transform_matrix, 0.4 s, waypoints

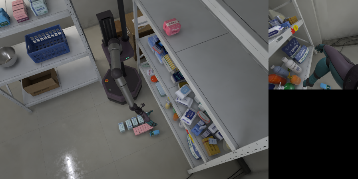R 783 101 674, 13 80 -59, 99 -17 -1, 96, tips 15 -23 117, 21 116 118, 4 117 119, -12 117 115, -28 113 96. Camera 1296 -212 2365, -46 13 -88, 38 92 -6
matrix: 0.106 0.986 0.130 0.783 0.581 -0.167 0.797 0.101 0.807 -0.009 -0.590 0.674; gripper: 0.096; thumb: 0.015 -0.023 0.117; index: 0.021 0.116 0.118; middle: 0.004 0.117 0.119; ring: -0.012 0.117 0.115; little: -0.028 0.113 0.096

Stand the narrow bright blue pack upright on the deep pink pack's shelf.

matrix: 0.079 0.990 0.115 0.777 0.570 -0.140 0.810 0.099 0.818 0.001 -0.575 0.569; thumb: 0.016 -0.023 0.117; little: -0.029 0.114 0.095
